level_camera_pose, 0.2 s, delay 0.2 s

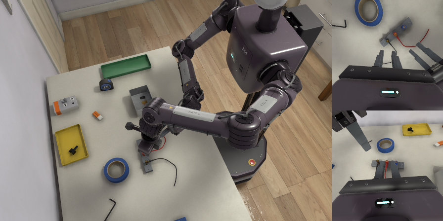R -68 1072 542, -75 52 -42, -48 2 88, 18. L -93 1039 456, -11 99 -1, 44 6 90, 22. Base. Camera 1199, -2 85 53, 100 2 0
R483768386425552458452502588018 L477760364489599499544506590022 B500500500

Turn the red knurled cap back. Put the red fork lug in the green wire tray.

R479783378423558473468500595018 L468776374500600500554501584022
